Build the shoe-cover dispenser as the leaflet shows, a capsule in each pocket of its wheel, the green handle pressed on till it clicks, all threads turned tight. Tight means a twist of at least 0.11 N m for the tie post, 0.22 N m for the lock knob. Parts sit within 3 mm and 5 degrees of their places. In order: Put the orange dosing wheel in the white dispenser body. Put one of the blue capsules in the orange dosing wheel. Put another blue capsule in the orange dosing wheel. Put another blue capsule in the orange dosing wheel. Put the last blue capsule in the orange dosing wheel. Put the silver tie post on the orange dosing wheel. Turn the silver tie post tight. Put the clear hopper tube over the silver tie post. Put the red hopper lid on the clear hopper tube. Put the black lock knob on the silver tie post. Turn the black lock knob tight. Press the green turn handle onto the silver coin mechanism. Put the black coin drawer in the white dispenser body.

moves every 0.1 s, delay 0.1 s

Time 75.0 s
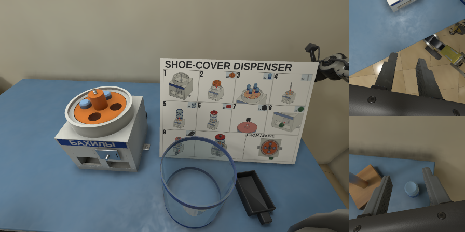C544 R609593401479564574596500528048e614535292 L424535282512598513573500432030e378505220 E480544

R500514500
R500519500
R500519500
R500517499
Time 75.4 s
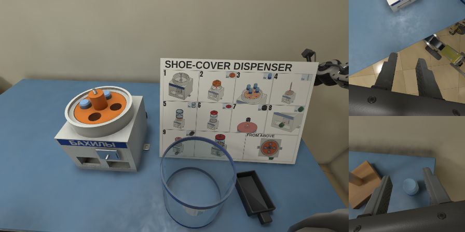C544 R608598401478564574596500528048e613537294 L424535282512598513573500432030e378505220 E480544

R501513500
R500511500
R500509500e497501504
R500505500
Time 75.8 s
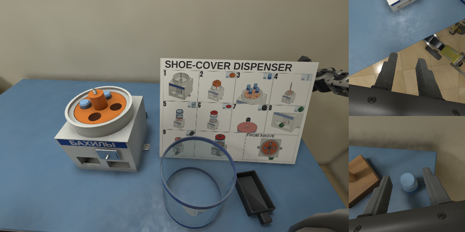C544 R609604401479564574596500528048e611540295 L424535282512598513573500432030e378505220 E480544

hold
hold
R500501500500500500460
R500501500500500500460
R500500500500500500460
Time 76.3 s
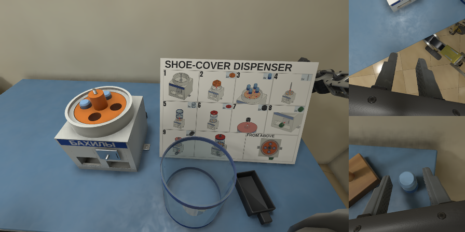C544 R609605401479564574596500528025e611540296 L424535282512598513573500432030e378505220 E480544

R500499500500500500475
hold
hold
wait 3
R500490500
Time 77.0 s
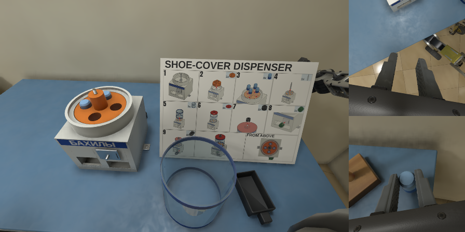C544 R609605401479564574596500528025e611540296 L424535282512598513573500432030e378505220 E480544

R499478500499499500500
R496463498497498501500
R492454496496497501500
R487450494496496500500
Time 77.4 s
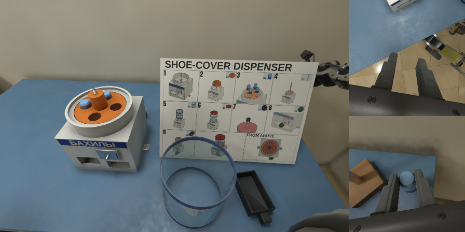C544 R607593401477566572595501530025e613534292 L424535282512598513573500432030e378505220 E480544

R481450492495497500500
R474453490496498499500
R469456488497499499500
R463461486497500499500
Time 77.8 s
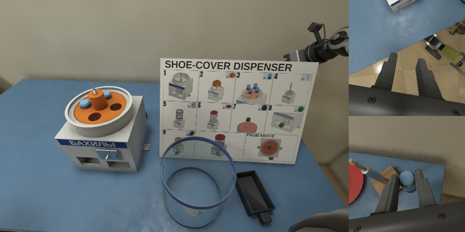C544 R600575398475570567594502533025e616531289 L424535282512598513573500432030e378505220 E480544

R460465485497501499500
R456471484
R454474483498501499500
R453476482498501499500
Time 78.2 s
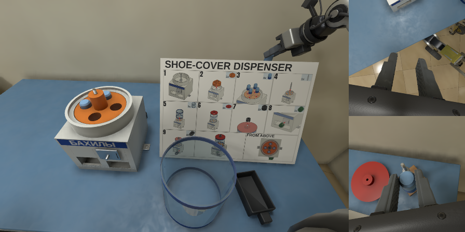C544 R583560391476572565595502533025e617529287 L424535282512598513573500432030e378505220 E480544

R453476481
R453477480499501500500e493489509
R453477479499501500500
R454477478
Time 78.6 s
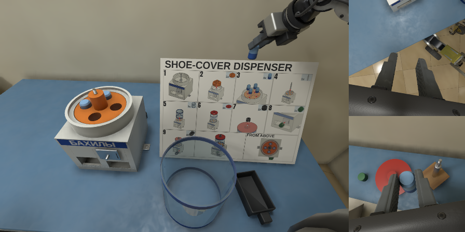C544 R561549382479574564595501531025e614524291 L424535282512598513573500432030e378505220 E480544

R455478476500501500500
R455478475
R455478474501500500500
R455479473501499501500e484481514
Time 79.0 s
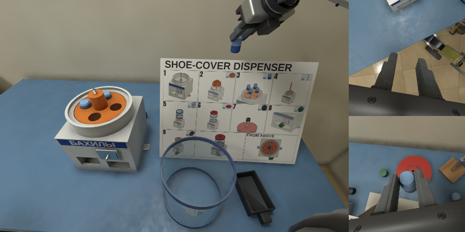C544 R544540373479574564596501529025e610521296 L424535282512598513573500432030e378505220 E480544

R456481471501499501500
R455483471501499501500
R454487471
R453490471
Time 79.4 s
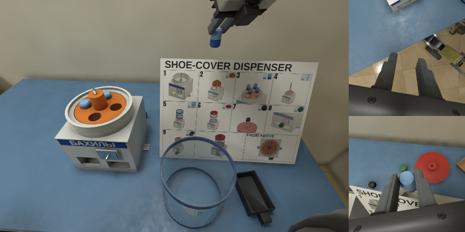C544 R525532361478572566595501530025e602513302 L424535282512598513573500432030e378505220 E480544

R452493471e465475516
R451497472e461475515
R451500473499499500500e458478514
R450503473498499500500e455481513
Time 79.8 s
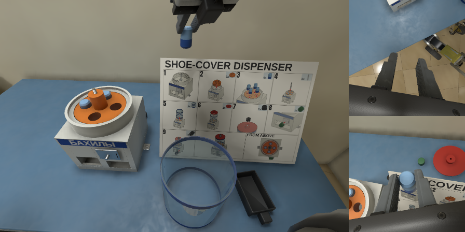C544 R505528349478572566595501530025e588502310 L424535282512598513573500432030e378505220 E480544

R450505474498499501500e452484511
R450507474498499501500e451486508
R451510475498499500500
R452513475
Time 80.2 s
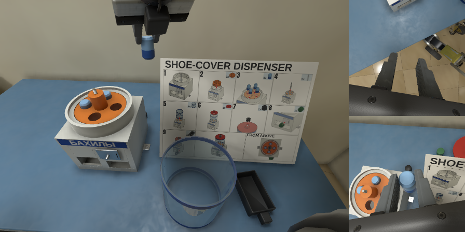C544 R483531338477574564595503531025e567495314 L424535282512598513573500432030e378505220 E480544

R452516476
R454521477501500501500
R458527480503501501500
R466532484506501501500
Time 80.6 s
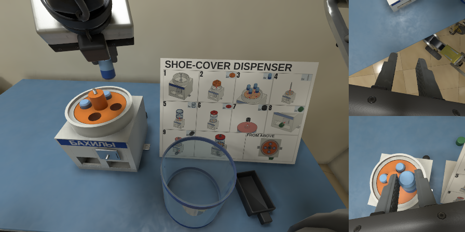C544 R461539326477574564595503531025e539494314 L424535282512598513573500432030e378505220 E480544

R475535489508502501500e461507493
R486532494508502501500
R494526498507502501500
R499520500504501501500
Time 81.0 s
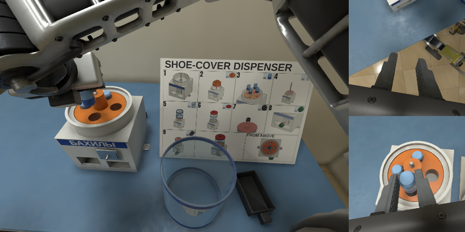C544 R451553322479566572596500528025e526498312 L424535282512598513573500432030e378505220 E480544

R500515500
R500509500
hold
hold
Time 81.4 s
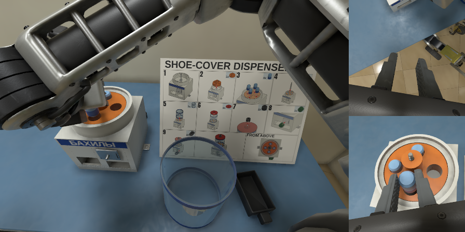C544 R451558322479564574596500528025e524500313 L424535282512598513573500432030e378505220 E480544

hold
R500503499
R500507499500500499500
R500511499
R500512500
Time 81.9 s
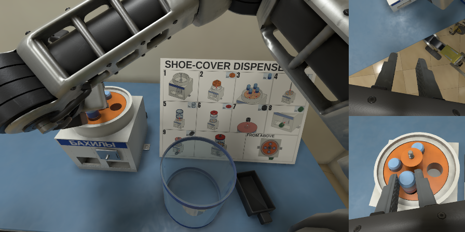C544 R451560322479564573596499528025e523501313 L424535282512598513573500432030e378505220 E480544

R500513500
R500512500
R500511500
R500510500
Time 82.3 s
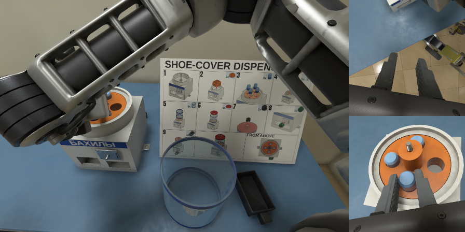C544 R451565322479564574596499528025e522504314 L424535282512598513573500432030e378505220 E480544

R500506500
hold
hold
R500500500500500500511
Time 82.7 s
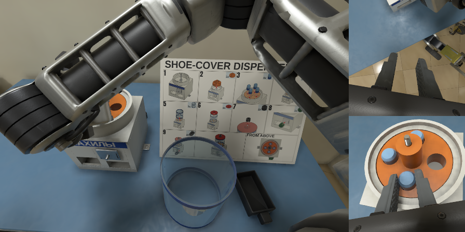C544 R451567322479565573596499528025e521505314 L424535282512598513573500432030e378505220 E480544

hold
hold
hold
R500499500
R500491500500499500500
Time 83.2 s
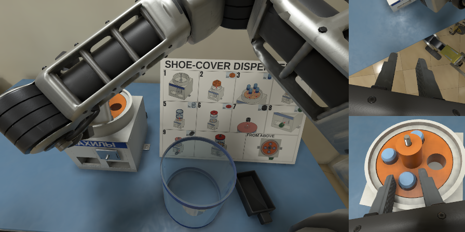C544 R451567322479565573596499528036e521505314 L424535282512598513573500432030e378505220 E480544

R501482500500498500500
R507479500499492500500
R516481501498486501512
R529479504498483502500e559486510
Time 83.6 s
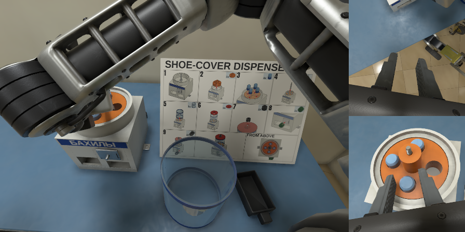C544 R454560322471565570592500539038e531500316 L424535282512598513573500432030e378505220 E480544

R540477505499483502500e573488507
R547477506500485502500e579494501
R549479507500488501500
R549480510500489501500
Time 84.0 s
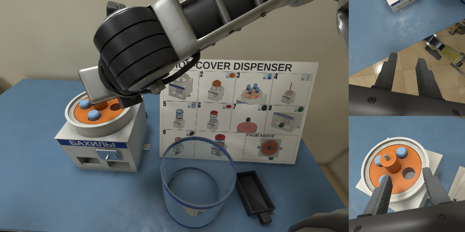C544 R470551324456565562583503556048e555497317 L424535282512598513573500432030e378505220 E480544

R548481513500490502500
R547484519500490502500e577523473
R546486525501491501500e568527468
R544488530501492501500e556529467
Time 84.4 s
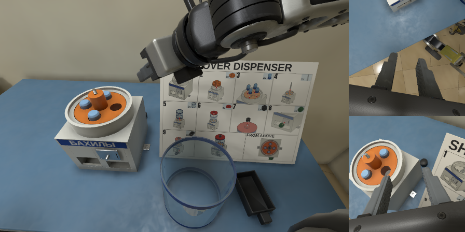C544 R493543332444563554572504570048e596507306 L424535282512598513573500432030e378505220 E480544

R542491534500492501500
R539493538500493501500
R537496541500493501500
R534497543501494500500
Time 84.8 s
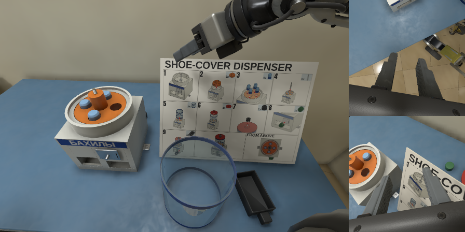C544 R508540345438562548565506576048e608516297 L424535282512598513573500432030e378505220 E480544

R532498545501494500500
R531500545500494500500
R531503545500495501500
R533505543501494501500
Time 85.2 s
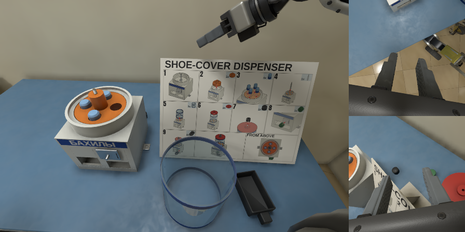C544 R522539364433561542558507581048e612521294 L424535282512598513573500432030e378505220 E480544

R535508540501493500500
R538513534500491500500e494502508
R541517528499490501500e493502509
R543523520499489502500e494504507
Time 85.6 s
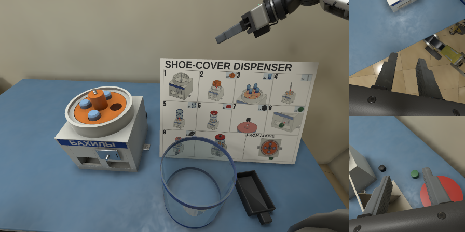C544 R538544380428561534548508587048e609523297 L424535282512598513573500432030e378505220 E480544

R544528511499489502500e495508507
R544532500499488501500
R542534492499488501500
R539536486499489501500
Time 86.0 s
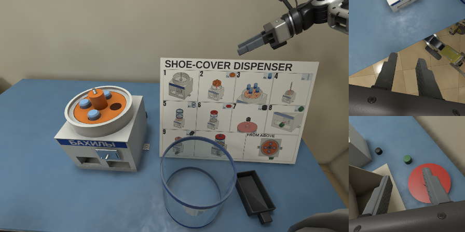C544 R556556383422559520532511594048e607525300 L424534282512598513573500432030e378505220 E480544

R537538484499490500500
R536540484500493499500
R534543486501497498500
R530545489503504497500
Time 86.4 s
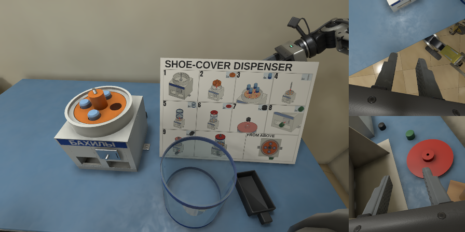C544 R573575376420559510520511597048e608532299 L424534282512598513573500432030e378505220 E480544

R525544493505509495500
R517535496505511495500
R509525499504511495500
R504516501503509496500
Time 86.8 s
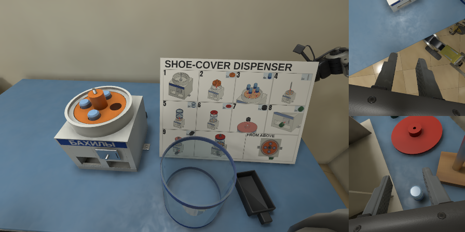C544 R581590374427563525534503594048e614534291 L424534282512598513573500432030e378505220 E480544

R502509501503507498500
R501505501
hold
hold
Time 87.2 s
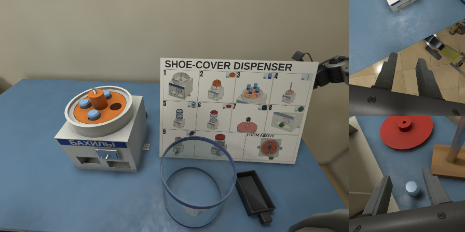C544 R582592374430564531540500592048e616534289 L424534282512598513573500432030e378505220 E480544

hold
R500506500
R500514500
R500519500500500499500
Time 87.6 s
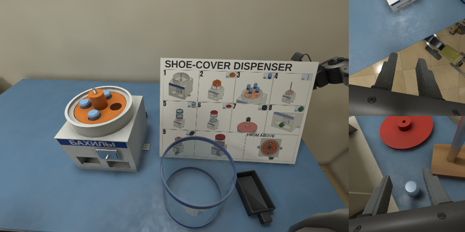C544 R582595374429564531540500592048e615535290 L424534282512598513573500432030e378505220 E480544

R500520499
R501517499
R501513500
R500510501
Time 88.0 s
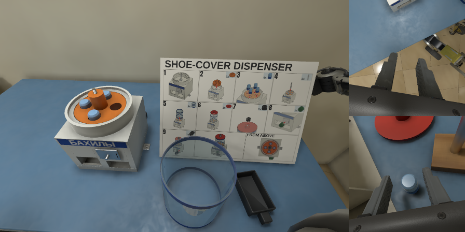C544 R582602374430564531540500592048e614537291 L424534282512598513573500432030e378505220 E480544

R500509500
R500505500
hold
hold
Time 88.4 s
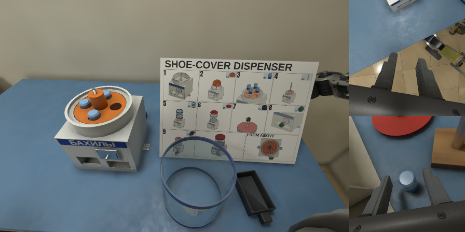C544 R582605374430564531540500592048e613538292 L424534282512598513573500432030e378505220 E480544

R500500500500500500460
R500500500500500500460
R500500500500500500460
R500500500499500500490
R500500500500500500490
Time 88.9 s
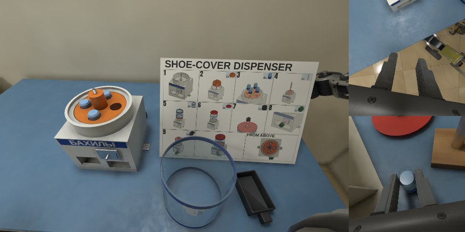C544 R582605374430564531540500592025e613538293 L424534282512598513573500432030e378505220 E480544

R500500500500500500490
hold
hold
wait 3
R499490500500499501500
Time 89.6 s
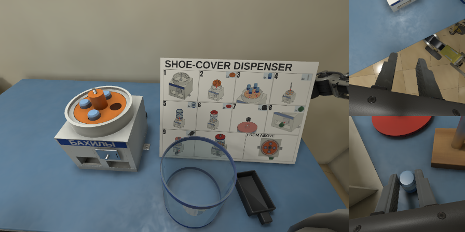C544 R582605374430564531540500592025e613538292 L424534282512598513573500432030e378505220 E480544

R499478499499497501500
R497464499497492502500e498490506
R493455500495488503500
R488449502495487503500
